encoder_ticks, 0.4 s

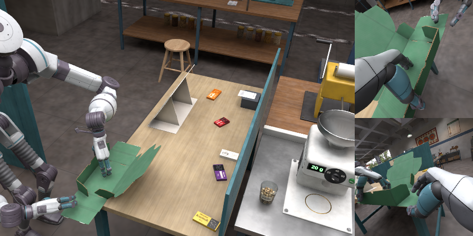R joints 11 20 16 115 91 -55 -13, 549 -232 813, 16 85 -50, 93 4 36, 45, tips 21 25 153, 30 91 155, 6 90 154. L joints 73 39 -63 121 47 -84 31, 568 35 820, -19 16 -97, -76 60 25, 117, tips 22 7 153, 30 -130 153, 6 -130 154. Torso joints 441. Base. Camera 1396 -1086 2135, -27 75 -60, 93 36 3
2168,2271,2226,3357,3079,1418,1896,45,21,25,153,30,91,155,6,90,154,2876,2488,1330,3427,2585,1090,2403,117,22,7,153,30,-130,153,6,-130,154,441,0,0,2048

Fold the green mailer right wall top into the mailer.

2130,2245,2239,3407,3028,1470,1733,46,22,25,153,30,90,155,6,90,154,2879,2481,1326,3411,2597,1077,2401,119,21,7,153,30,-130,153,4,-138,154,441,0,0,2048
